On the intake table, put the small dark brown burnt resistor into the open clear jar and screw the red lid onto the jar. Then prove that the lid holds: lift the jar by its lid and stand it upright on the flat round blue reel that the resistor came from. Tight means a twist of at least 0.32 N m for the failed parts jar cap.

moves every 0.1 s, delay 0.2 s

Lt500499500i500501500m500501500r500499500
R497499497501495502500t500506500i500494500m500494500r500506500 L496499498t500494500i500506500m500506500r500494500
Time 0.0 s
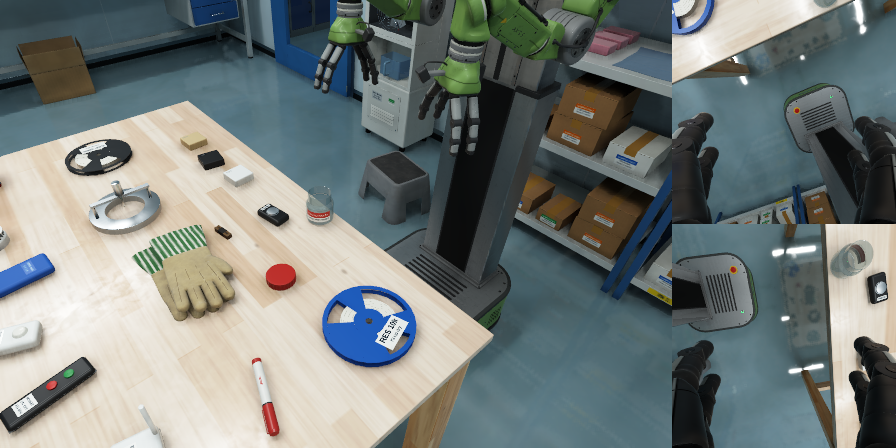C541 R511608511498599488417492445126t518426647i518574647m482574647r482426647e562578567 L560608450494600500473498596126t518574647i518426647m482426647r482574647e624574489

R490498491501486504500t500512500i500489500m500489500r500511500 L489497494499499502500t500488500i500512500m500512500r500488500
R482496483503475506500t500511500i500489500m500489500r500511500 L480495489498498503500t500489500i500511500m500511500r500489500
R474495477505465509500t500509499i500490499m500490499r500510499 L472494485498498504500t500491500i500511500m500511500r500489500
R468493471507457511500t500506500i500489500m500489500r500511500e474494472 L465493481497497505500t500494500i500511500m500511500r500489500
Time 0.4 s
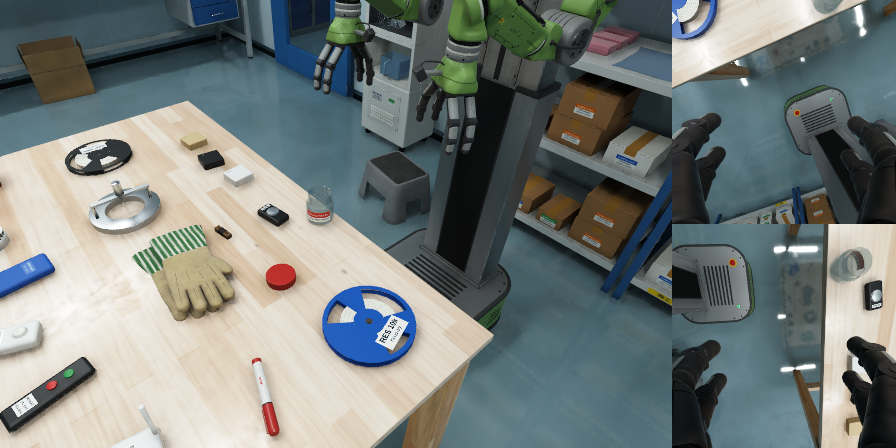C541 R507608507495599490429489431110t518437647i518563647m482563647r482437647e558577564 L556607447491600499472499596110t518563647i518437647m482437647r482563647e620575486

R465493468508452512500t500505500i500489500m500489500r500511500e472496468 L460492478497497506500t500495500i500511500m500511500r500489500e470501481
R464492467510450511500t500505500i500488500m500488500r500512500e472497466 L458490477497497506500t500495500i500504500m500504500r500496500e482498489
R463491468511450511500t500507500i500489500m500489500r500511500e484497480 L458489477496496506500t500493500i500504500m500504500r500496500e469498481
R464492468513450510500t500508500i500489500m500489500r500511500e475490467 L458490478496496506500t500497500i500501500m500501500r500499500e469499481
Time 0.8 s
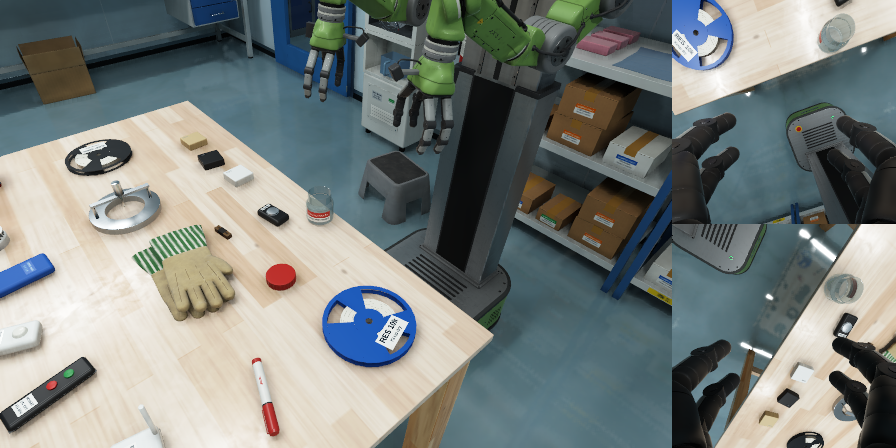C541 R493605495486599495488493401089t518445647i518550647m482550647r482450647e547574552 L540604439485599495468500595090t518555647i518449647m482449647r482551647e609574479

R464492467514450510500t500508500i500488500m500488500r500512500e475492465 L458490478496497507500t500495500i500516499m500516499r500484499e482498490
R463491466516450509500t500509500i500488500m500488500r500512500 L458490478497497508500t500501500i500502500m500502500r500498500
R464492468517451508500t500509500i500488500m500488500r500512500 L457490477497496507500t500498500i500503500m500503500r500497500
R464492467518451507500t500509500i500495500m500495500r500505500 L457490477497496507500t500498500i500495500m500495500r500505500
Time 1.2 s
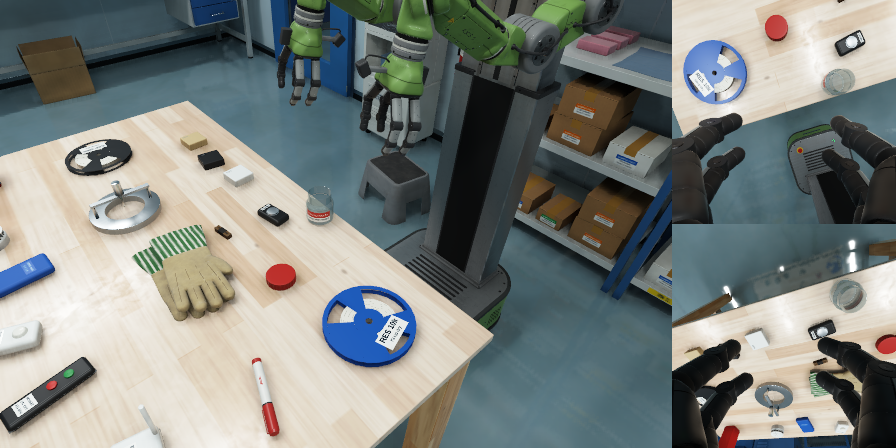C541 R477602481474597501555515418065t518455647i518536647m482536647r482464647e537569537 L522601429478597490463502593077t518550647i518457647m482457647r482543647e596571472

R464492467519451507500t500511500i500494500m500494500r500506500 L458490478496497507500i500497500m500497500r500503500
R464492468520452506500t500512500 L459490478496497508500
R464492468522453506500t500503499i500493498m500493498r500507498 L459490478497497508500
R464492468523453505500t500513496i500478493m500478493r500522493 L459490478497497508500
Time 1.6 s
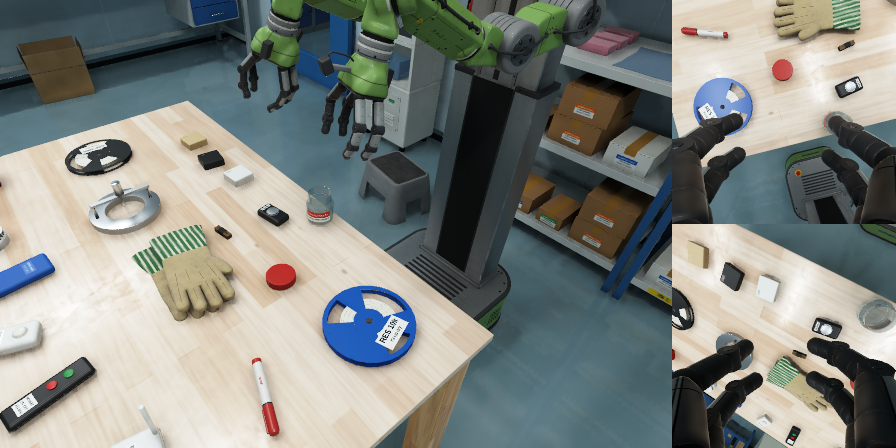C541 R461599468464593507591536478043t518469647i518528647m482528647r482472647e528561524 L504597419471594484459502591079t518548647i518453647m482453647r482547647e583569465

R464492467524453504500t500502500i500499500m500499500r500501500 L458490477497497508500
R465493468525456503500t500510498i500490497m500490497r500510497 L460491479497497507500
R467493470525459503500t500498502i500511503m500511503r500489503 L464492481497497507500
R471493474522463502500 L469492483497497506500
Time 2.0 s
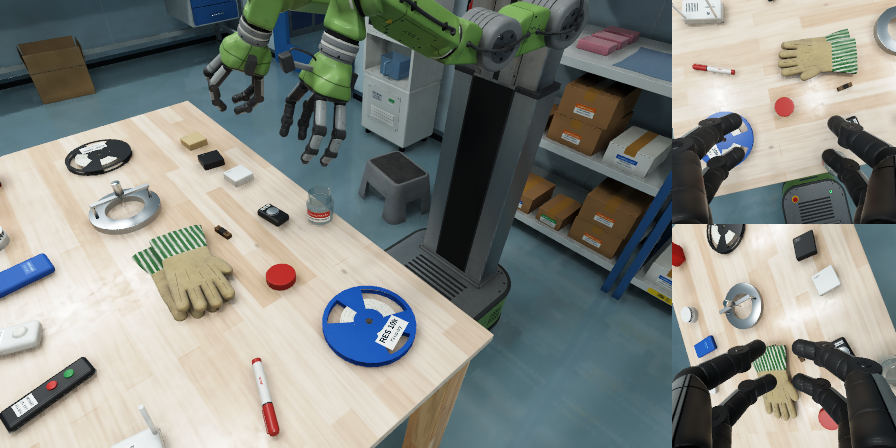C541 R446596454454588512580535549025t518476645i518517644m482517644r482482644e519549510 L486593410463591480454501589080t518548647i518453647m482453647r482547647e572564458

R476493478519469502500 L474493486498498506500
R481495483516475501500 L479494490498498505500
R485496487513481501500 L484496492
R491497493508488501500 L490496495499499503500
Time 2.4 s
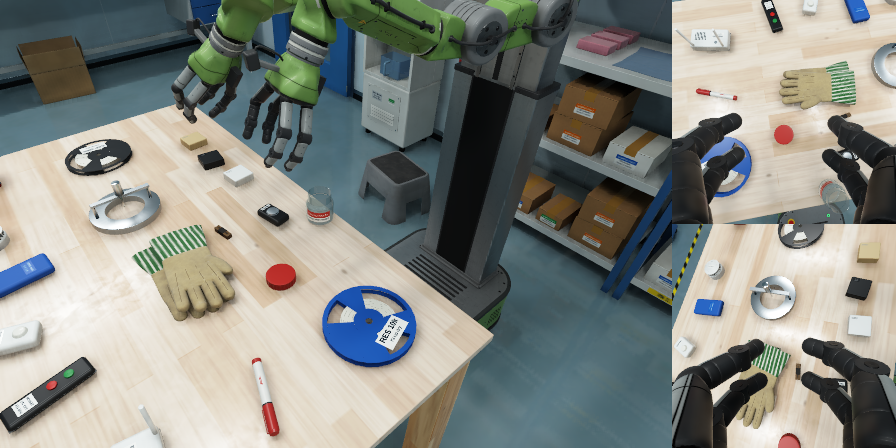C541 R435594444447583516548515586035t518475647i518526646m482526646r482474646e513538499 L474591403458588476451500587080t518548647i518453647m482453647r482547647e565560455

hold
R501500501
hold
hold
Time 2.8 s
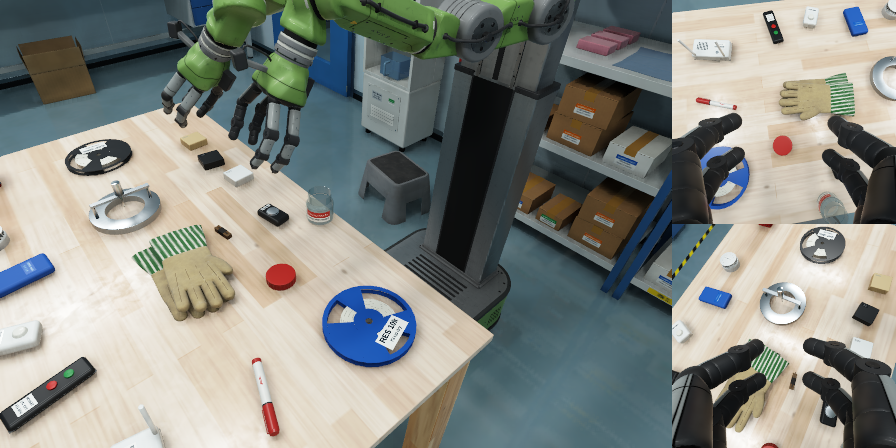C541 R432594442445582516539508592036t518474647i518526646m482526646r482474646e511534496 L471590402456587476450500587080t518548647i518453647m482453647r482547647e563559454

hold
hold
hold
R502498504 L501499502
L502499502
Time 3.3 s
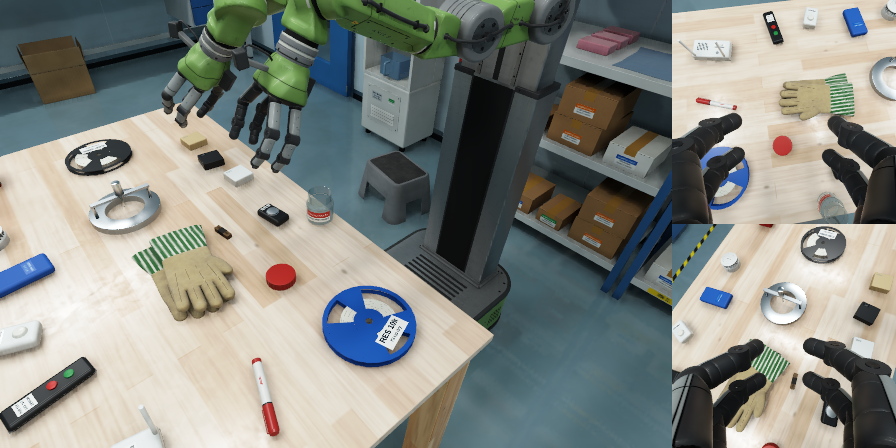C541 R432594442444582516539509592036t518474647i518526646m482526646r482474646e511535496 L471590402456587475450500587080t518548647i518453647m482453647r482547647e563559454

R503499504
hold
hold
hold
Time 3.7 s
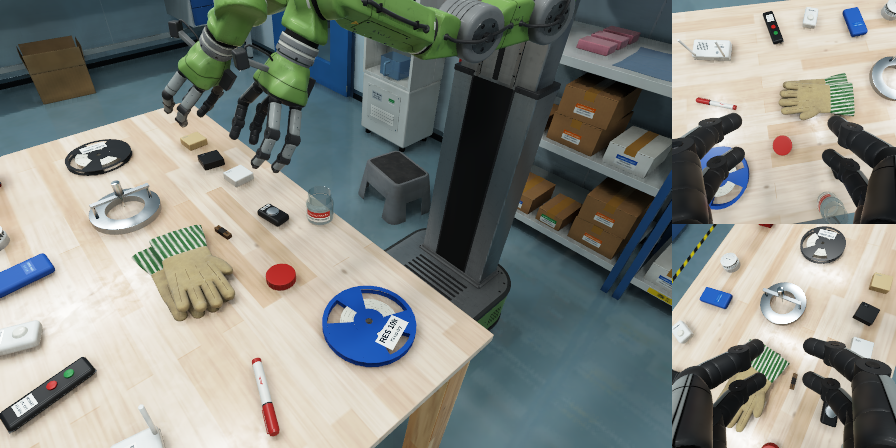C541 R432594442444582516539509592036t518474647i518526646m482526646r482474646e511535497 L471590402456586475450500587080t518548647i518453647m482453647r482547647e563559454

R501501502 L501501501
R501505502e498505499 L501505501e498504499
R502510502e498511499 L501510501e498510499
R502515502e499516499 L501515501e497515498
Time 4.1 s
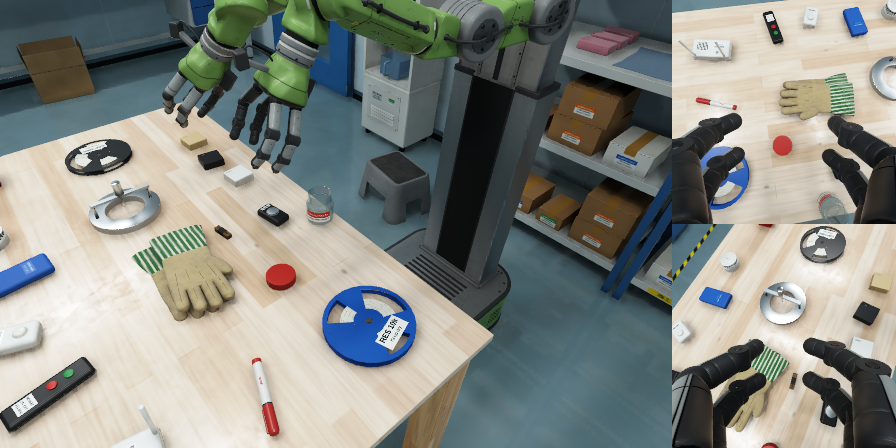C541 R432595442444582516539509592036t518474647i518526646m482526646r482474646e511536496 L471591402456586475450500587080t518548647i518453647m482453647r482547647e563560454

R502519502500499500500e499519499 L501519501e498518499
R501523502e498521499 L501523501e499520499
R501524502e498522499 L501524501e499521499
R501523502e498522499 L501523501e498521499
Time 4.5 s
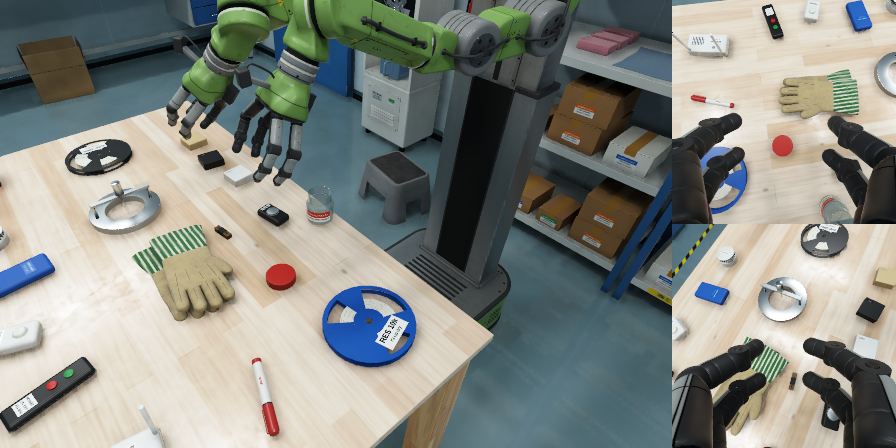C541 R432603442444582516538509592036t518474647i518526646m482526646r482474646e511544497 L471599402456587475450500587080t518548647i518453647m482453647r482547647e563568454

R502520502e499522499 L501521501e498521499
R502520503e499522499 L501520502e498520499
R502518502e498520499 L501519501e498519499
R501519502e498520498 L501520501e498519499
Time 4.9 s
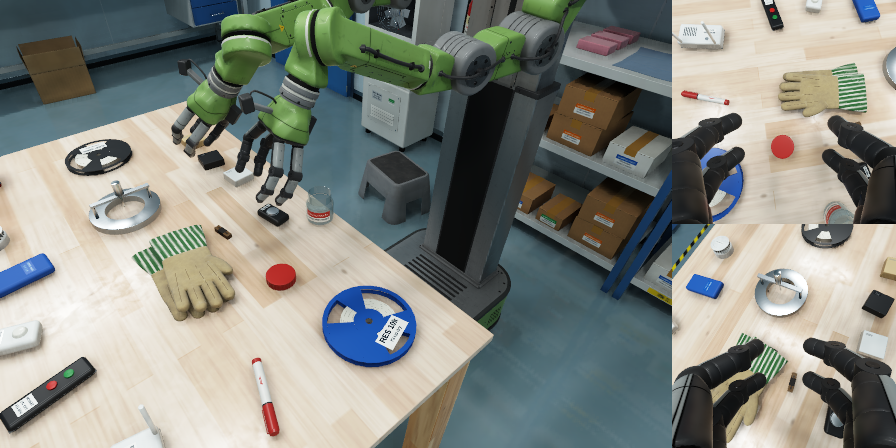C541 R432612442444582515538509592036t518474647i518526646m482526646r482474646e511553497 L471609402456587475450500587080t518548647i518453647m482453647r482547647e564577454

R501519502e498520498 L501520501e498519498
R502520502e498520499 L501519501e498519499
R502519502e499519499 L501518501e498519499
R502519502e498519498 L501518501e498519499
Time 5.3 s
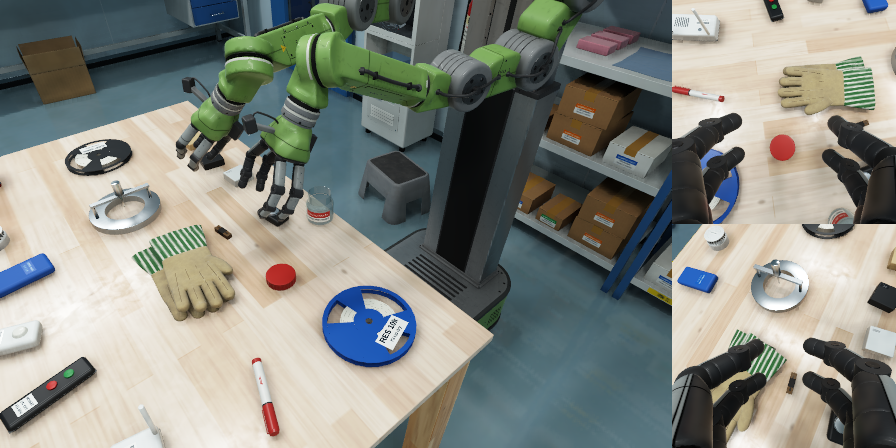C541 R432621442444582516538509592036t518474647i518526646m482526646r482474646e511561497 L471617402456587475450500587080t518548647i518453647m482453647r482547647e564585454

R501520502e498520498 L501520501e498520499
R501520502e498521498 L501521501e498520499
R501519502e499521499 L501520501e498520499
R502520502e499521499 L501520501e498520499
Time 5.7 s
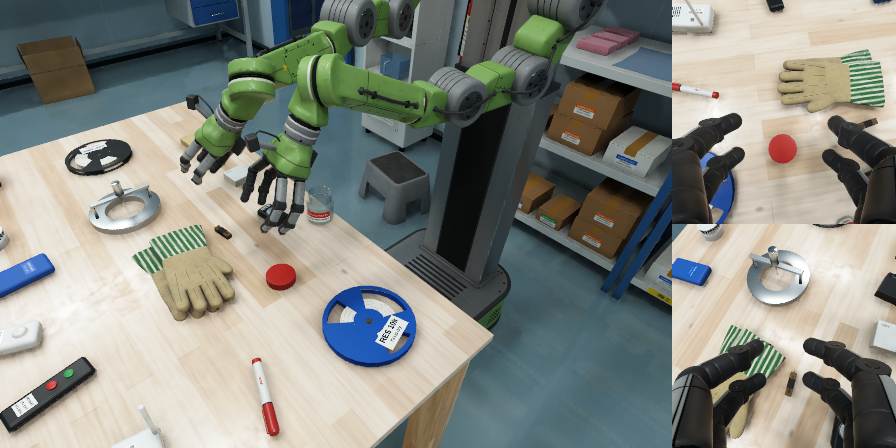C541 R432629442444582516538509592036t518474647i518526646m482526646r482474646e511570496 L471626402456587475450500587080t518548647i518453647m482453647r482547647e563594454

R502520502e499520499 L501520501e498519499
R502519502e498519499 L501519501e498518499
R501517502e498518499 L501517501e498517499
R501518502e498518499 L501518501e498518499
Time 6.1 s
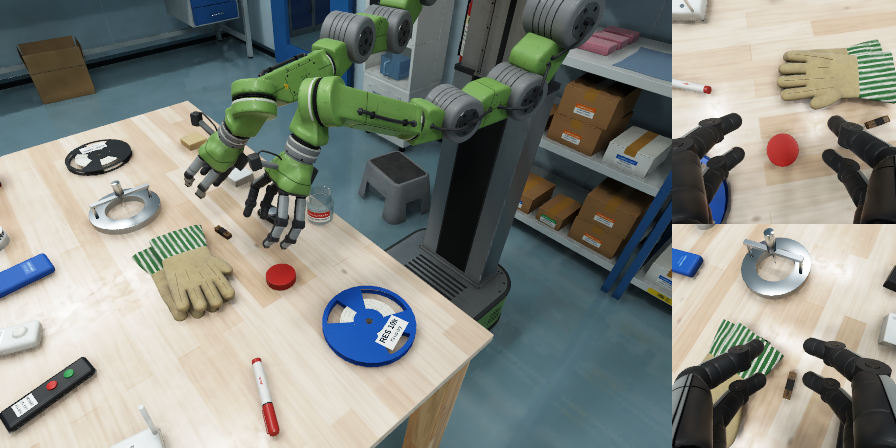C541 R432638442444582515538509592036t518474647i518526646m482526646r482474646e511578497 L471634402456587475450500587080t518548647i518453647m482453647r482547647e563602454

R501517502e498518499 L501517501e498518499
R502519502e499519499 L501519501e498518499
R502517502e499518499 L501517501e498517499
R502517502e499518498 L501518501e498517499
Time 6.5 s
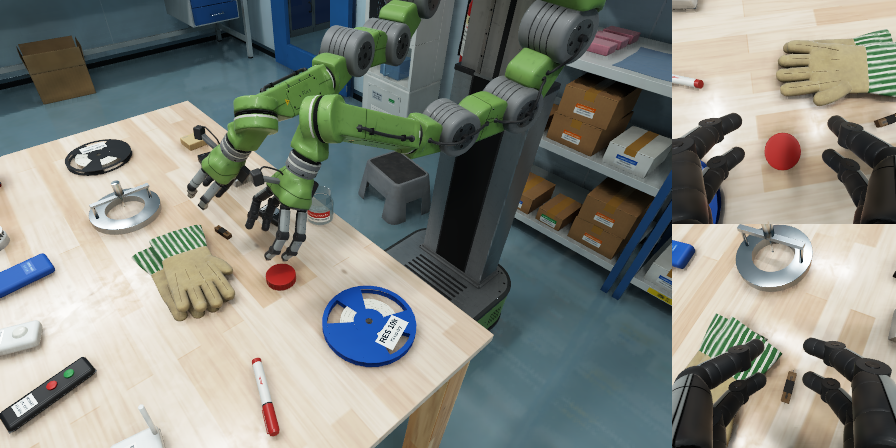C541 R432646442444582515538509592036t518474647i518526646m482526646r482474646e511586497 L471642402456586475450500587080t518548647i518453647m482453647r482547647e563610454

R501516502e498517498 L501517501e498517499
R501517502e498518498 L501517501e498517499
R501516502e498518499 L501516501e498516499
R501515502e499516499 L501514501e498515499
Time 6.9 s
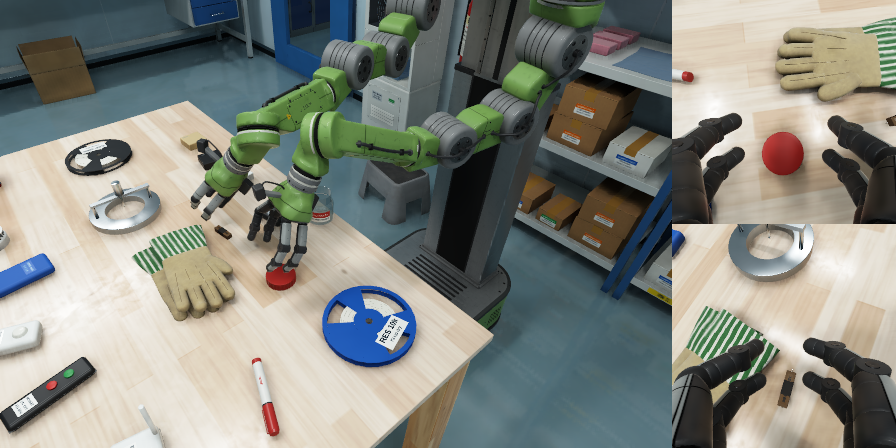C541 R432653443444582516538509592036t518474647i518526646m482526646r482474646e511593497 L471649402456587475450500587080t518548647i518453647m482453647r482547647e563618454

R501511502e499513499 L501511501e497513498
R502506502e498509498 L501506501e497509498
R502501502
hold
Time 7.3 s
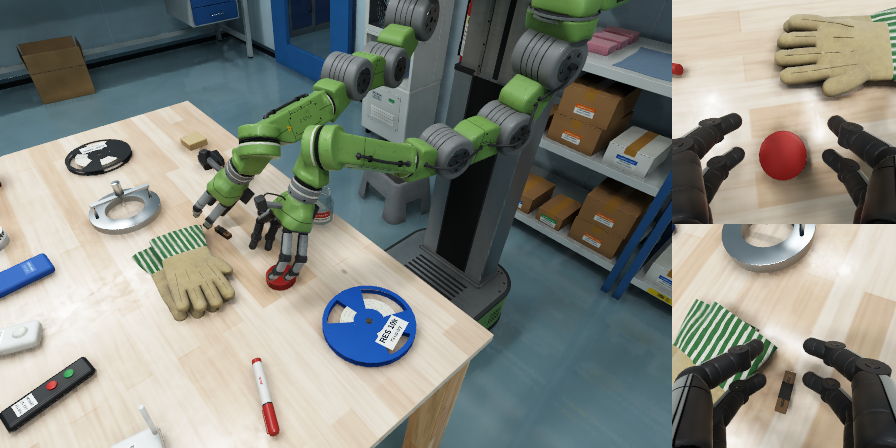C541 R432658443444582515538509592036t518474647i518526646m482526646r482474646e511599497 L471654402456587475450500587080t518548647i518453647m482453647r482547647e563623454

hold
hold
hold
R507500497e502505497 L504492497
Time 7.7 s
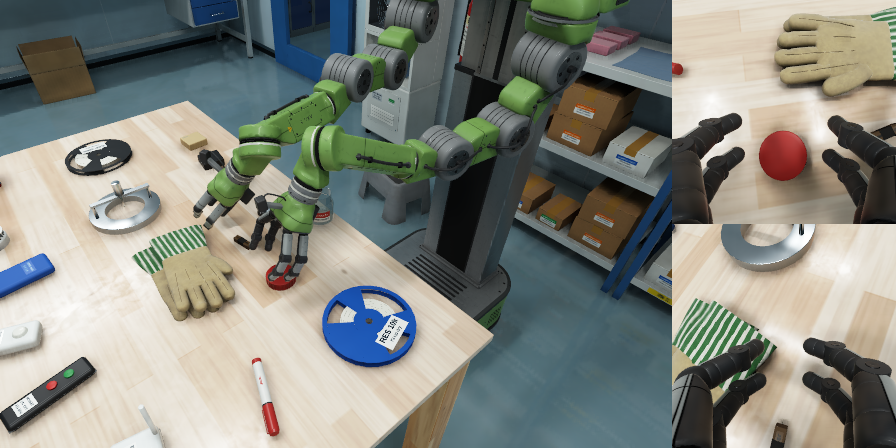C541 R432658443444582515538509592036t518474647i518526646m482526646r482474646e511599497 L472654402456586475450500587080t518548647i518453647m482453647r482547647e563624454

R514501493e506510496 L508484494
R520501490e509513495 L514477489
R522499489500499500500 L518474485500501499500
R520500490 L520476484
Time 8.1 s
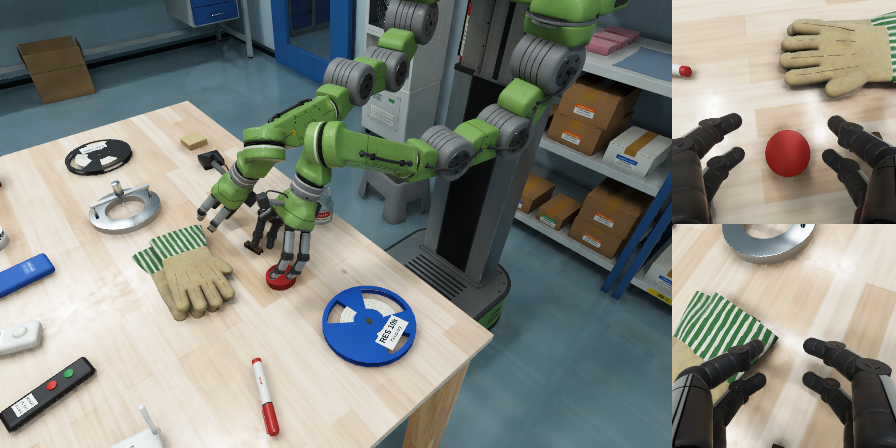C541 R437658440444582515538509592036t518474647i518526646m482526646r482474646e514603496 L474649400456586475451500587080t518548647i518453647m482453647r482547647e564623452

R515500492 L519481485e507488491
R508500496 L516487487
R504500500 L513490490
L508496495
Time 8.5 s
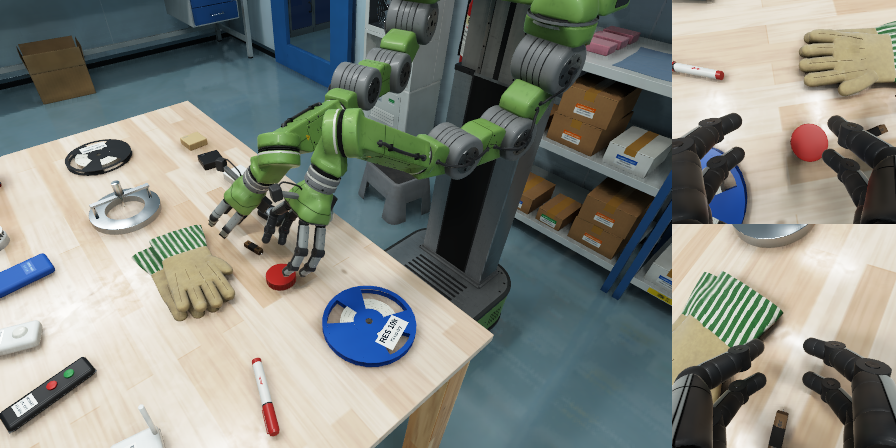C541 R443658436444582515537509592036t518474647i518526646m482526646r482474646e517602493 L482641393456587476451500587080t518548647i518453647m482453647r482547647e567618449

hold
hold
L500499502
hold
hold
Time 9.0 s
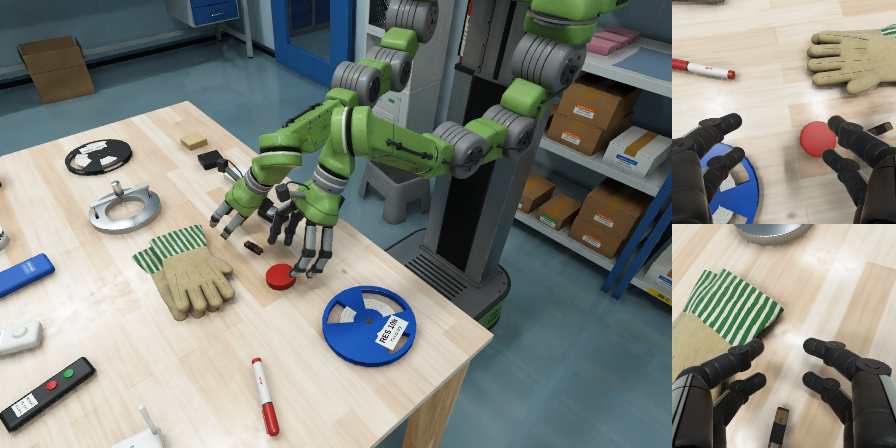C541 R443659436444582515537508592036t518474647i518526646m482526646r482474646e517603494 L483640391457587476451500587080t518548647i518453647m482453647r482547647e567618448

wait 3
R506499498500499501500e503504499 L507498496
R511498495 L513498491
R516498492500499500500 L516498489499499501500
R518497490499498500500 L514499490
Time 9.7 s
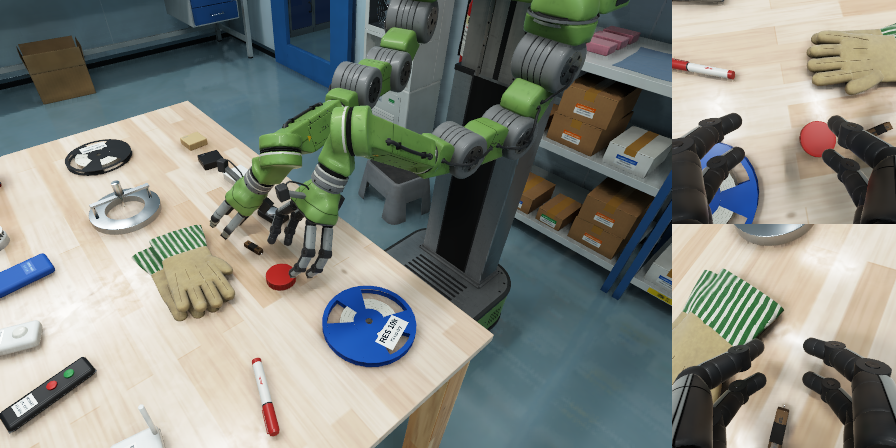C541 R444659435444581514536509593036t518474647i518526646m482526646r482474646e518604493 L485640390457587476451500587080t518548647i518453647m482453647r482547647e569618447

R517499491 L509499494
R512499494
R507499498500499500500
Re500514498 L500500501
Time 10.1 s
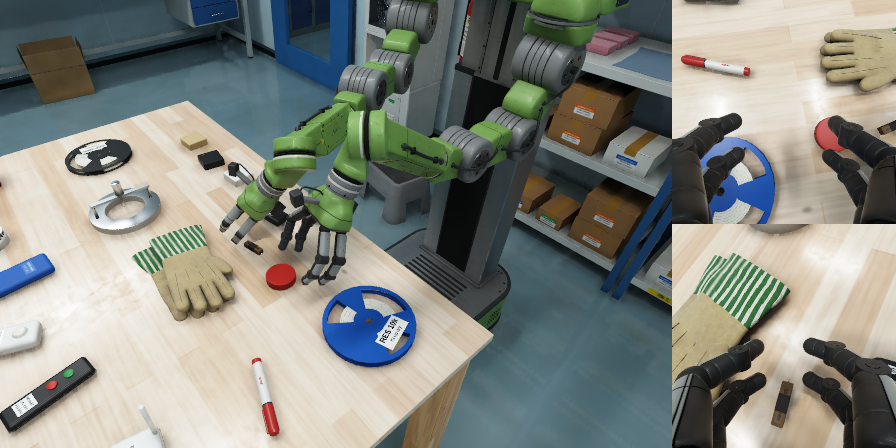C541 R450658430443581513535509593036t518474647i518526646m482526646r482474646e521604492 L489639386456586475451500587080t518548647i518453647m482453647r482547647e571619446

R501500502
hold
hold
hold
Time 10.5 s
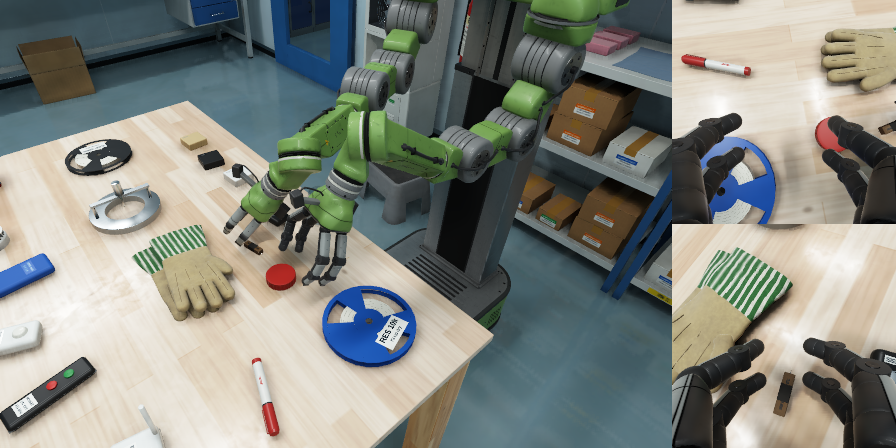C541 R451659430443581513534509594036t518474647i518526646m482526646r482474646e521605492 L489640386456586475451500587080t518548647i518453647m482453647r482547647e571619446

hold
R500498502
hold
R500499502
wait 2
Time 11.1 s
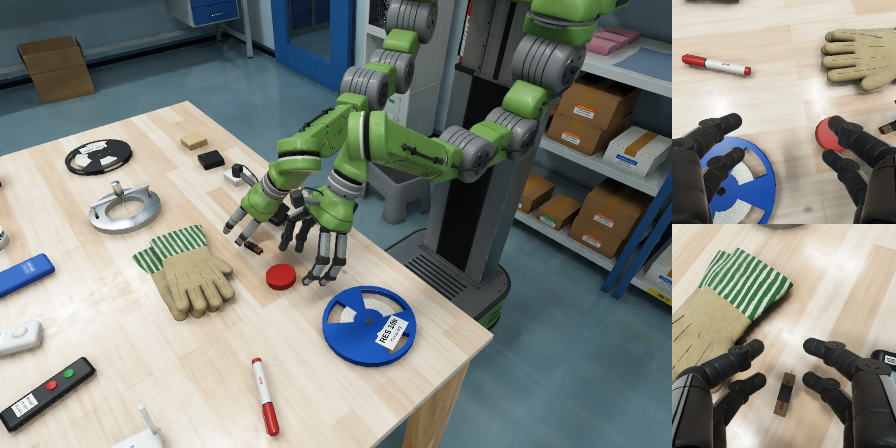C541 R451658430443581513534509594036t518474647i518526646m482526646r482474646e521605492 L489640386456586475451500587080t518548647i518453647m482453647r482547647e571619446

hold
R502501502500501500500
R503504502t500503500i500498500m500498500r500502500
R503507502t500505500i500495500m500495500r500505500
R503508502500501500500t500505500
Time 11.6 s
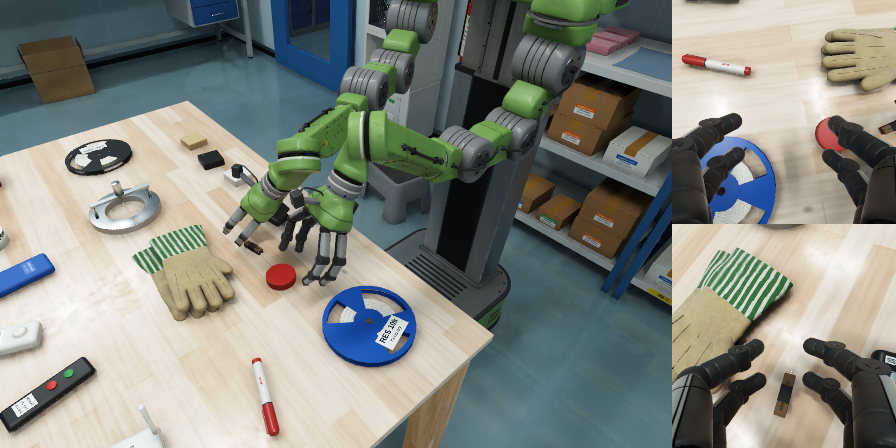C541 R452659430443581513535509593036t518475647i518526646m482526646r482474646e521605491 L489640386456586475451500587080t518548647i518453647m482453647r482547647e571619446

R503508502t500505500i500495500m500495500r500505500
R503508502t500505500i500495500m500495500r500505500
R502507502t500505500i500496500m500496500r500504500
R501505502t500505500i500495500m500495500r500505500
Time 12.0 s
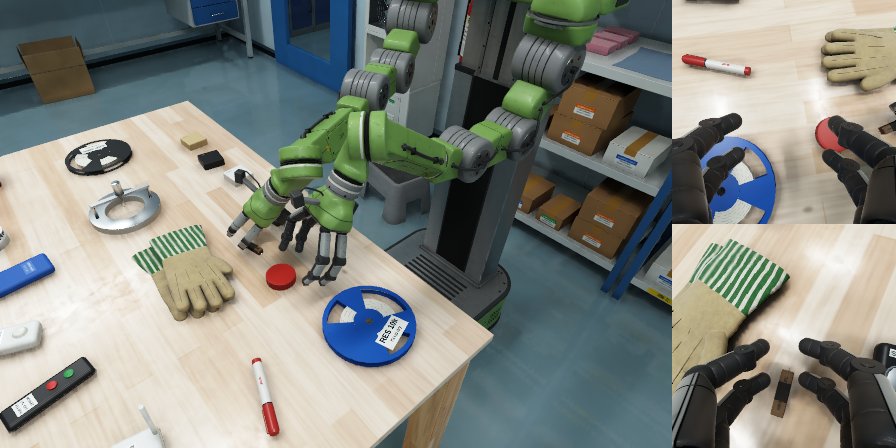C541 R452662430444581514536509593023t518481647i518520646m482520646r482480646e522607491 L489640386456586475451500587080t518548647i518453647m482453647r482547647e571619446

R500502502t500505500i500495500m500495500r500505500
Rt500505500i500495500m500495500r500505500
Rt500505500i500495500m500495500r500505500
Rt500505500i500495500m500501500r500499500
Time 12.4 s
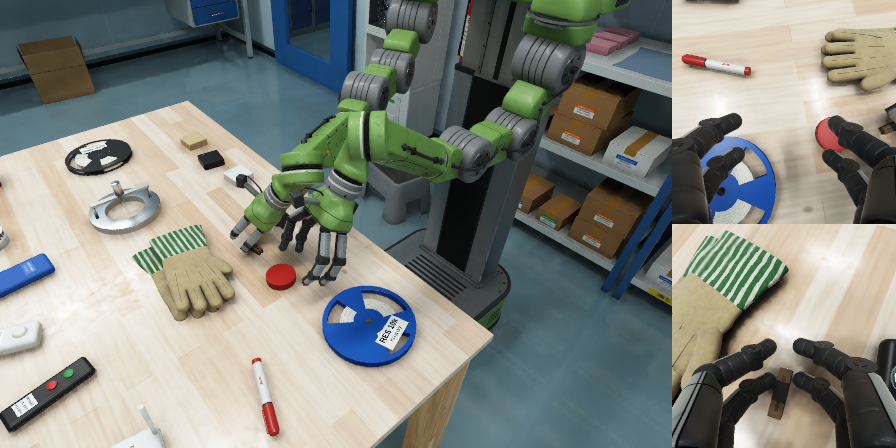C541 R452665430444581514536509593011t518488647i518515646m482515647r482485647e522607491 L489640386456586475451500587080t518548647i518453647m482453647r482547647e571619446

Rt500505500i500495500m500501500r500499500
Rt500504500i500495500
Ri500495500
Rt500503498i500495498m500494498r500506498
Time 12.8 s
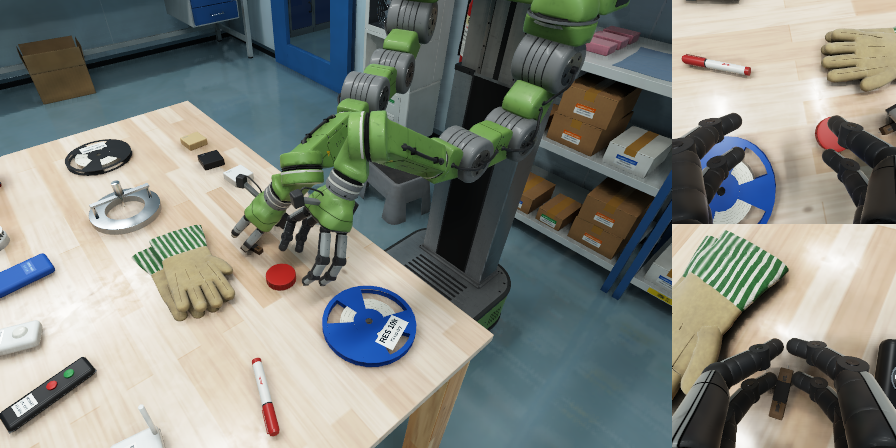C541 R452665430444581514536509593000t518494647i518509647m482515647r482485647e522607491 L489640386456586475451500587080t518548647i518453647m482453647r482547647e571619446

Rt500513493i500482490m500480491r500520491
Rt500508497i500490495m500488496r500512496
Rt500503499i500496499m500495499r500505499
R501498502i500497499
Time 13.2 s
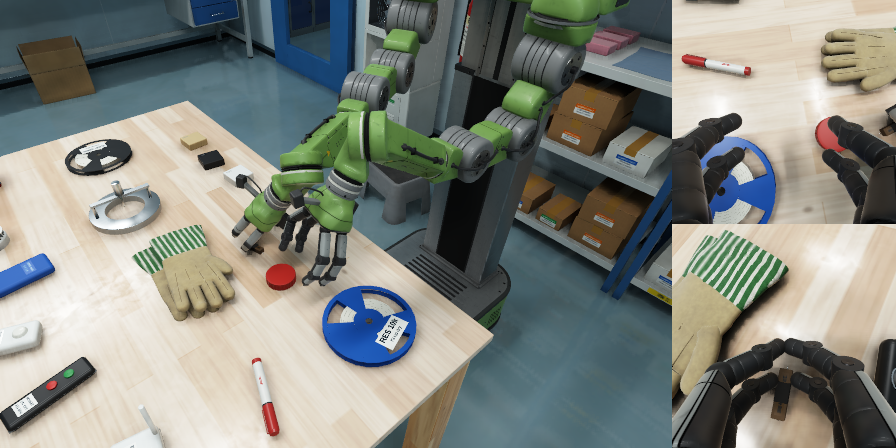C541 R452665430444581514536509593000t518495646i518506646m482513646r482487646e522607491 L489640386456586475451500587080t518548647i518453647m482453647r482547647e571619446

R501492502
R502483502500499499500t500502498i500496498m500494498r500505498
R504472503499497500500
R508466506498495502500
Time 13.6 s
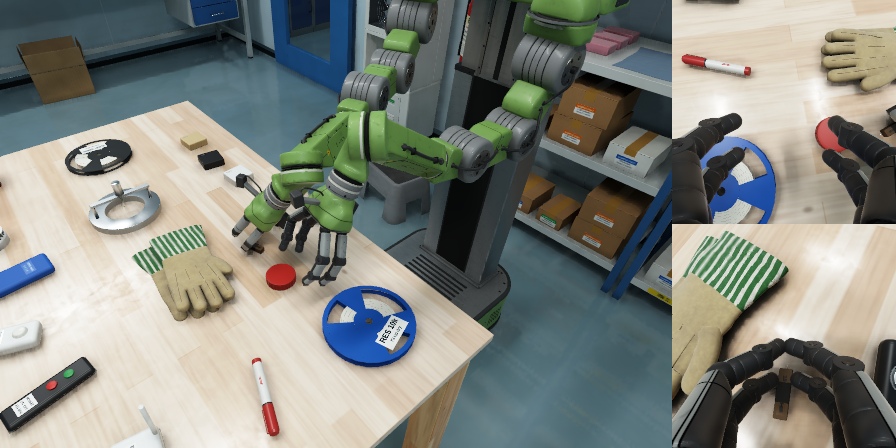C541 R453663430444581514536509593000t518495647i518508647m482514647r482487647e522606491 L489640386456586475451500587080t518548647i518453647m482453647r482547647e571619446

R514465511497490505500i500497498
R520465515497485507500
R526468518497482510500
R529471520496480512500
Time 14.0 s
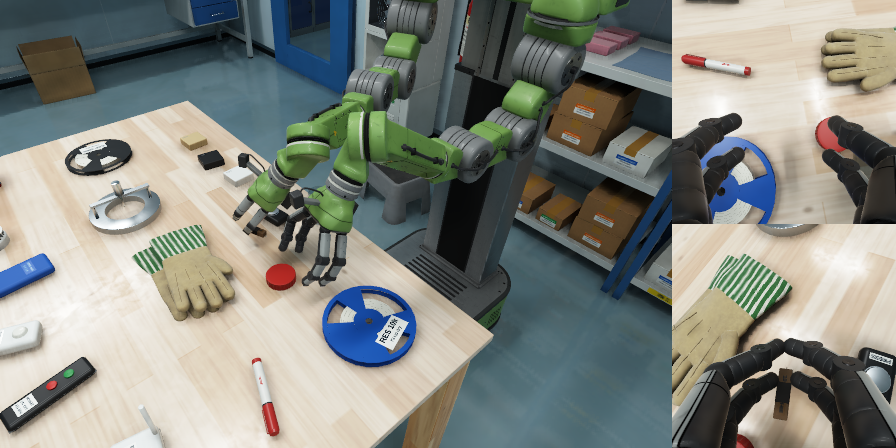C541 R456650432439579504524514596000t518494646i518507646m482514647r482487646e528612501 L489640386456586475451500587080t518548647i518453647m482453647r482547647e571619446

R531477522497479515500
R531483522497480516500
R531491521498481518500 L496499504500500500500
R531496521498482520500 L491499510
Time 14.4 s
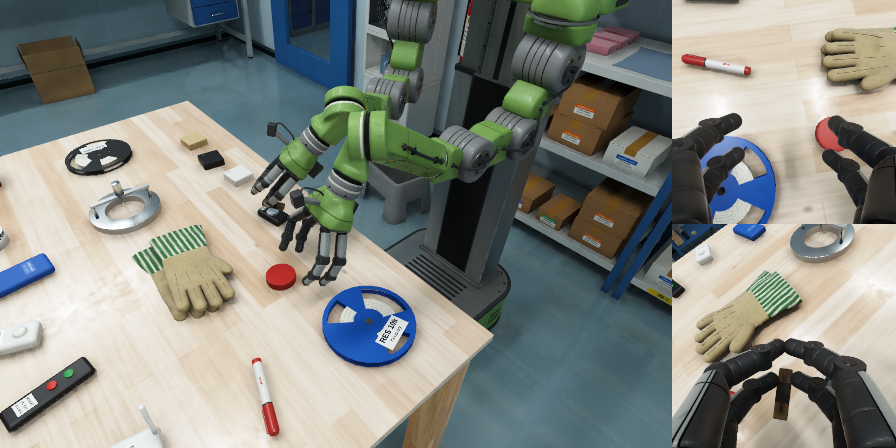C541 R468638439428567481493521598000t518495646i518508646m482514647r482487646e541625522 L489640386456586475451500587080t518548647i518453647m482453647r482547647e571619446

R530501520499483521500 L483501517
R529503519499485521500 L476505524
R526503518499487520500 L474511526
R524503516500489518500 L475519525
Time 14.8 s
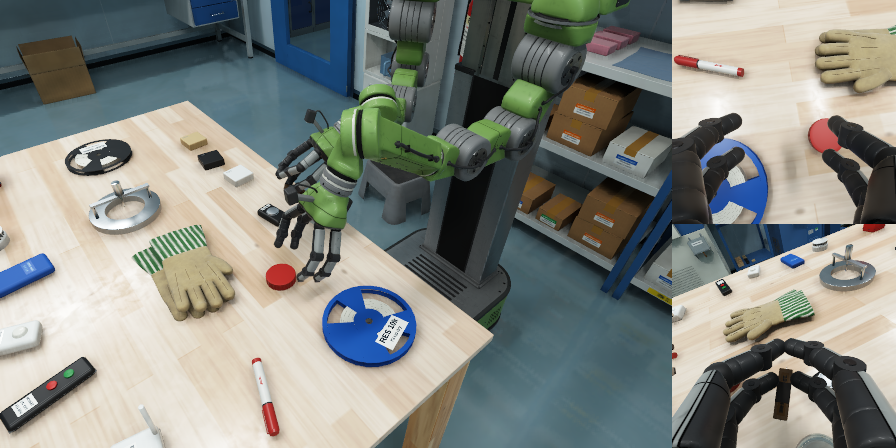C541 R480636447420545460463517591000t518495646i518508646m482514647r482487646e551638544 L484640391456586475451500587080t518548647i518453647m482453647r482547647e567619449

R521503513500491517500 L480522521501501500500
R519503511499493515500 L485524516
R515503509499495512500 L490521510
R512502507500496510500 L494518507
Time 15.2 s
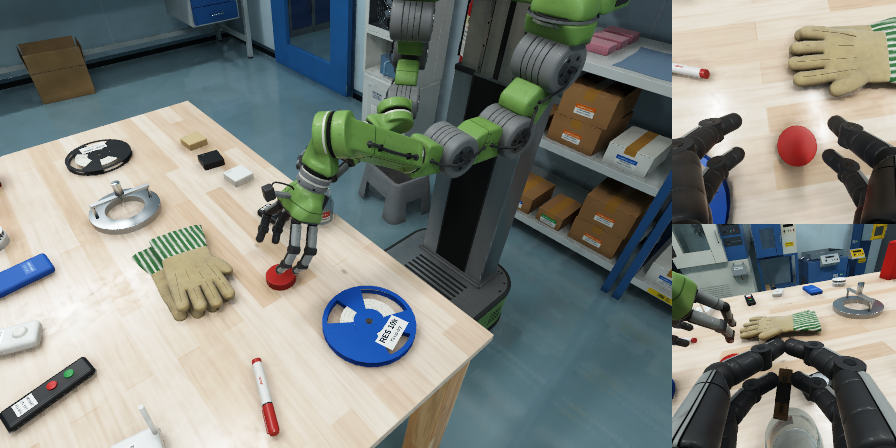C541 R489636453419525447447506585000t518495646i518508646m482514647r482487646e555644559 L475648400457587476451500587080t518548647i518453647m482453647r482547647e563621453

R508501505500498507500 L498511504
hold
hold
hold
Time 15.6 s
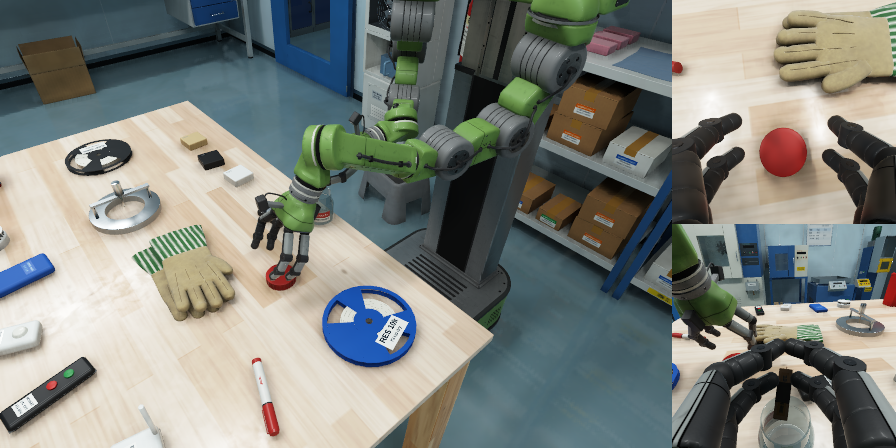C541 R493637455419515444443500582000t518495646i518508646m482514647r482487646e556645564 L472655403457587476451500587080t518548647i518453647m482453647r482547647e563624454

hold
hold
hold
R501499499 L501499500
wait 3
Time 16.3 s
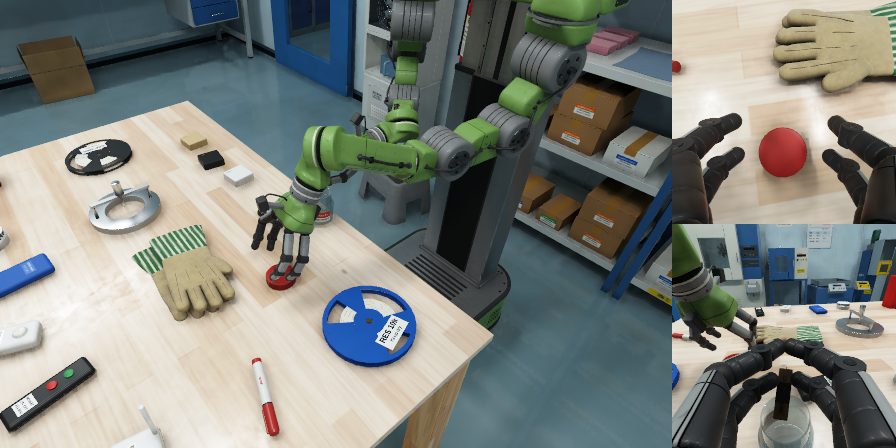C541 R493637455419514444443500582000t518495646i518508646m482514647r482487646e556645564 L472655403457587476451500587080t518548647i518453647m482453647r482547647e563624454

R502503502499500501500 L501503500
R503507502499500502500 L501508500
R503512502498500503500 L501513501499499500500
R503515502498500503500 L500515501
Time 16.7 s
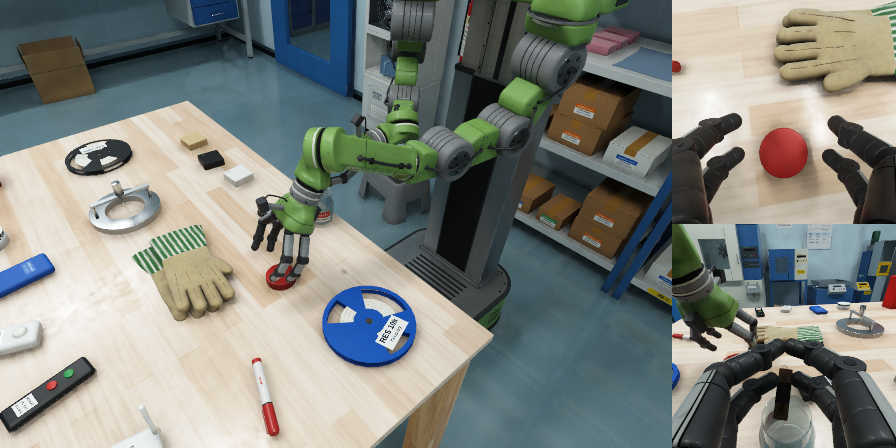C541 R494638455419513443443500582000t518495646i518508646m482514647r482487646e556646565 L472656402457587476451500587080t518548647i518453647m482453647r482547647e564625454

R503515502498500502500 L500516501
R502513502499500502500 L501514501t500497500i500502500m500502500r500498500
R501510501 L502512501t500491500i500508500m500508500r500492500
R501508501t500502499i500497499m500495498 L501508500t500488500i500512500m500512500r500488500
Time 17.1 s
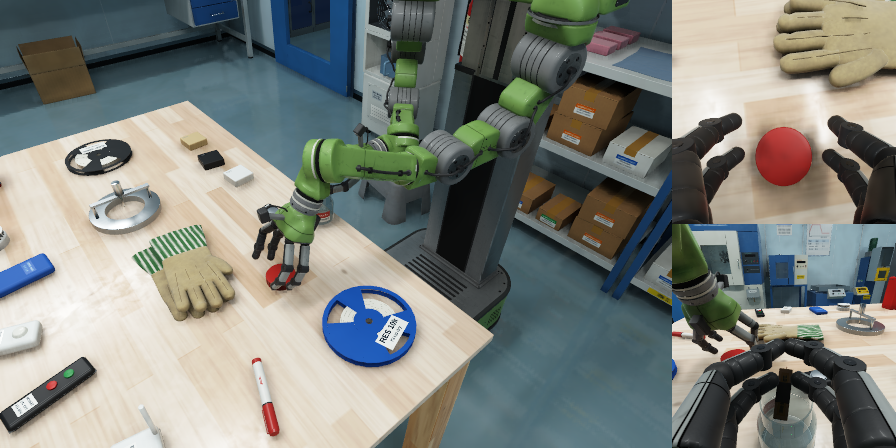C541 R495644455418509443443500582000t518495646i518508646m482514647r482487646e556649567 L472663402457587475451500587079t518547647i518453647m482453647r482547647e564628455

Rt500490502i500509502m500505500r500494501 Lt500490500i500512500m500512500r500488500
Rt500468503i500530503m500524501r500475502 Lt500489500i500512500m500512500r500488500
Rt500458501i500543501m500536500r500464500 L501500501t500494498i500509498m500510498r500490498
Rt500465498i500535499m500532499r500469499 L501500501t500486495i500522493m500526493r500474493
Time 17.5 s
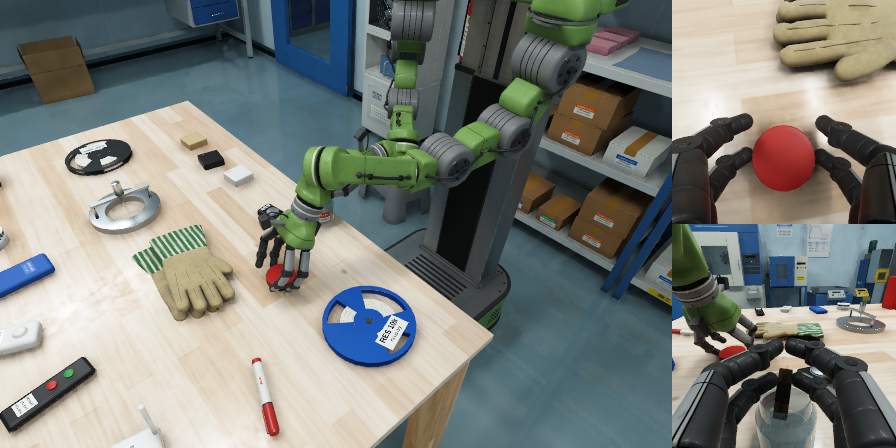C541 R495646455418508443443500582020t518482648i518518648m482521647r482479648e556649567 L472665402457587475451500587051t518534647i518466647m482462647r482538647e565629455

Lt500477491i500534486m500542484r500458484
Rr500492499 Lt500477492i500532486m500546482r500455482
Rt500499500i500502499 Lt500491497i500513495m500541485r500460485
Rm500501500 Lt500518507i500473511m500509500r500492500
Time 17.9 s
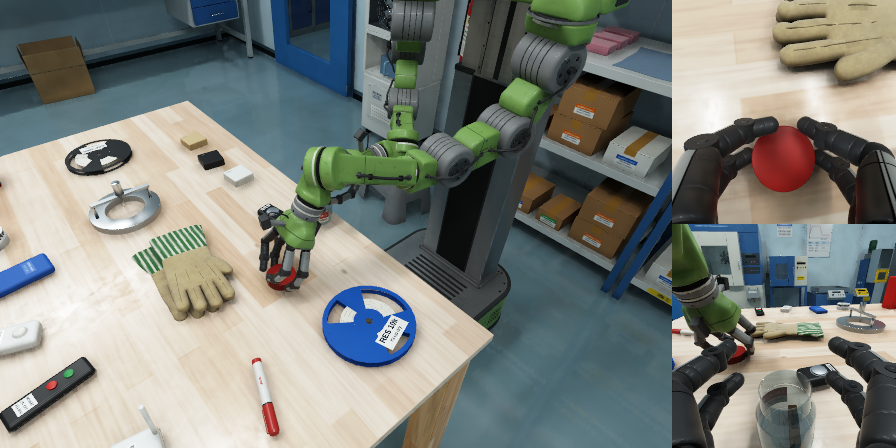C541 R495646456418509443443500582088t518447646i518551647m482551647r482449647e556649567 L472665402457587475451500587000t518511639i518498635m482464646r482536646e565629455

Lm500510500r500491500
Lt500514505m500512500r500489500
Lm500514499r500487500
Lm500516499r500485499
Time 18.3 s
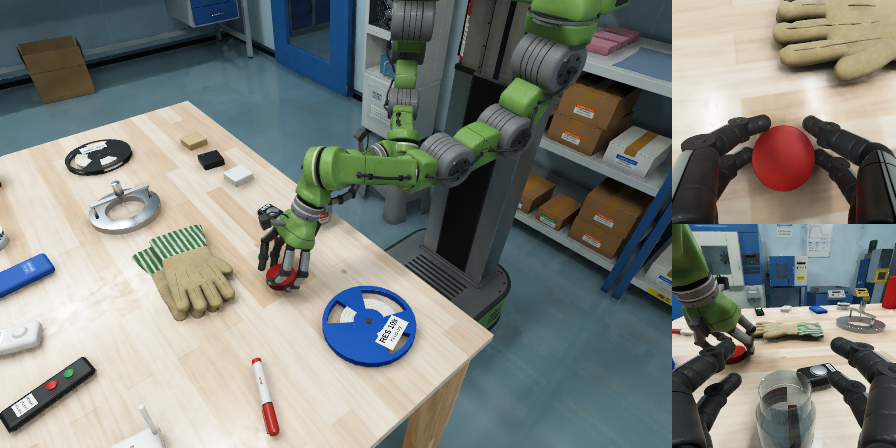C541 R495646456418509443443500582088t518448647i518552647m482552647r482448647e556649567 L472665402457587475451500587037t518527646i518474646m482463647r482537647e565629455

Lm500517498r500483498
Lm500518497r500482497
L501499501m500520496r500481497
R501505500500500499500 L501491503m500521495r500479496
R501513501501500498500 L502481505m500522495r500478495
R501522502502500497500 L504467509500500501500m500524495r500476495
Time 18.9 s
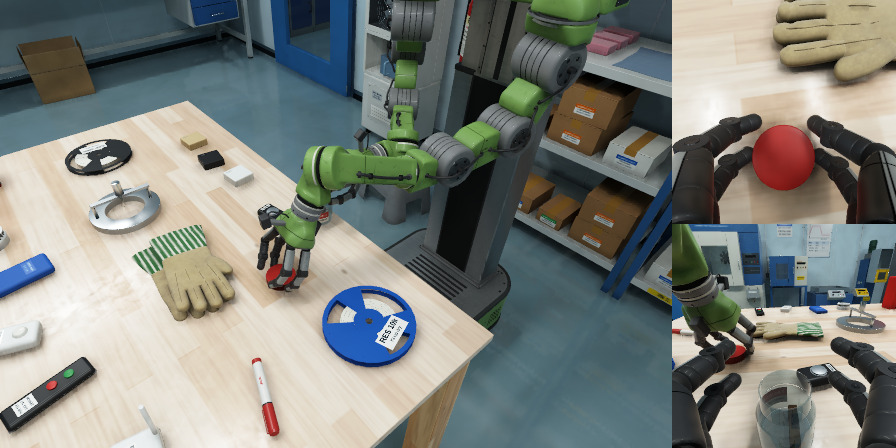C541 R495646456418509443443500582088t518448647i518552647m482552647r482448647e556649567 L473665403457587475451500587041t518528646i518471646m482463648r482537648e565629455

R501526502502500497500t500504500i500497500m500497500r500502500 L506460515m500525494r500475494
R501526501502500497500t500506500i500495500m500495500r500505500 L509458524m500526493r500474493
R501524501502500497500t500508500i500493500m500493500r500507500 L512461533m500527493r500472493
R501519501501500497500t500510500i500489500m500489500r500511500 L516471542m500528492r500471492
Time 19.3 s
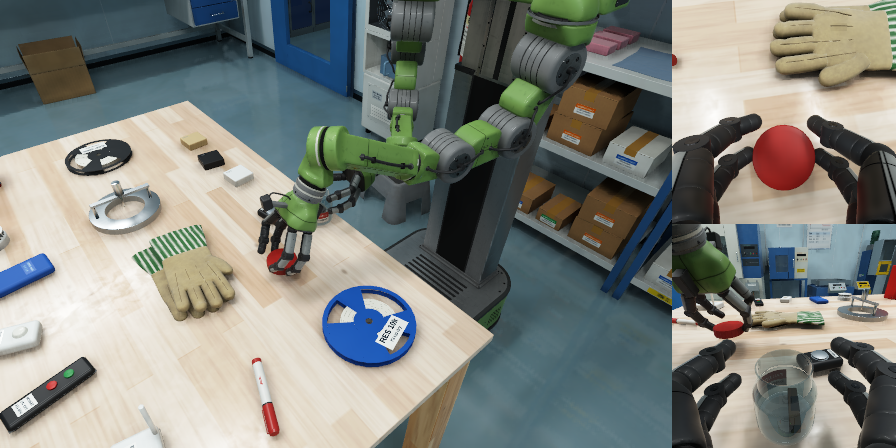C541 R495656456419513444443500582085t518450647i518550647m482551647r482449647e557651567 L474652407456586475451500587041t518528646i518471646m482464648r482537648e565625457

R501514501501500498500i500488500m500488500r500512500 L518482548m500530491r500470492
R501507501t500505500i500488500m500488500r500512500 L519492551m500531491r500469491
Rt500506500i500495500m500494500r500506500 L518497552m500532490r500468490
Rt500504500i500501500m500501500r500499500 L518500550m500533490r500467490
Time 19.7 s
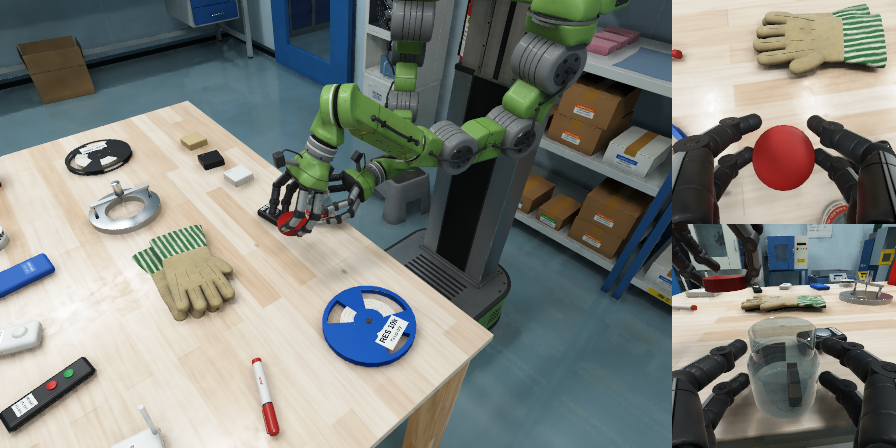C541 R495663456419517444443501582062t518460647i518538647m482540647r482460647e556652567 L480641424456586475451500587041t518529646i518471646m482464648r482536648e570627467

Rt500511498i500483497m500483497r500518497 L517501546m500534489r500465489
Rt500523494i500465489m500464490r500536490 L515504539m500535488
Rt500533489i500452480m500451481r500548481 L512507533m500537488r500463488
L509508525m500538487r500462487
